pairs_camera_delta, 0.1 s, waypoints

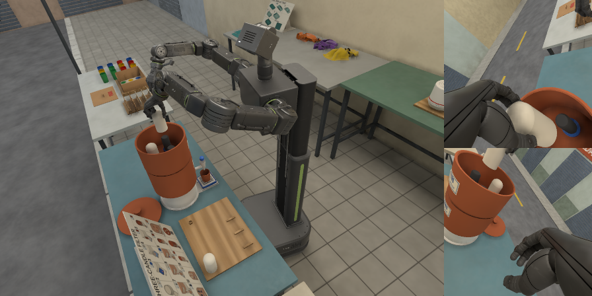R -344 -305 1414, 11 74 66, -49 62 -61, 22, tips 13 22 105, 20 57 105, 5 56 105, -8 34 56, -18 33 50. L -277 -138 1129, 11 75 66, 97 6 -23, 43, tips 14 -11 105, 20 -67 106, 5 -67 105, -8 -36 47, -19 -35 42. Base. Camera 1858, -11 -74 -66

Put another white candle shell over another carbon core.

R: position x=+0 y=+0 z=+0 rotation rx=+0.0 ry=-0.2 rz=-0.1 grip=+1 thumb thumb_x=+0 thumb_y=-2 thumb_z=-1 index index_x=+0 index_y=+0 index_z=+0 ring ring_x=+0 ring_y=+0 ring_z=+0 little little_x=+0 little_y=+0 little_z=-1 | L: position x=-11 y=+9 z=+60 rotation rx=+0.3 ry=+0.0 rz=+0.3 grip=-14 thumb thumb_x=+1 thumb_y=-13 thumb_z=-1 index index_x=+0 index_y=+7 index_z=-1 middle middle_x=+1 middle_y=+7 middle_z=-1 ring ring_x=+0 ring_y=+1 ring_z=+1 little little_x=+0 little_y=+1 little_z=+1 | base forward=+0 left=+0 turn_left=+0.0
